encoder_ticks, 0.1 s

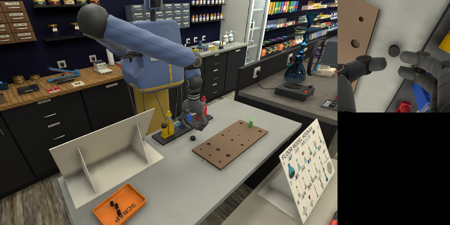R joints 112 25 -121 115 -63 9 -35, 669 -72 76, 0 0 -100, -85 -53 0, 20, tips 0 -24 158, 15 19 160, -15 19 160. Torso joints 688. Base. Camera 1379 -538 640, -80 37 -48, 44 89 -5
3324,2332,673,3361,1333,2152,1653,20,0,-24,158,15,19,160,-15,19,160,688,0,0,2048

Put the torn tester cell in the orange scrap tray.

3353,2335,686,3378,1319,2182,1667,16,0,-21,158,15,17,160,-15,18,160,687,0,0,2048
